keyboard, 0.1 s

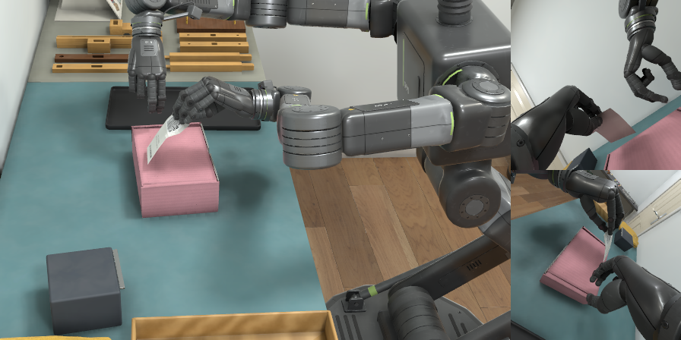R -170 811 1478, -4 100 0, 17 1 -99, 22, tips 15 28 124, 24 65 125, 7 65 125, -10 40 66, -22 39 60. L -104 764 1346, -82 52 -23, 53 85 3, 0, tips 15 -43 123, 22 -52 126, 4 -54 125, -12 -48 120, -27 -50 109. Base. Camera 1722, 3 55 84, 100 -5 0

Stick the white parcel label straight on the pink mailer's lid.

R> x1 L> a2 w7
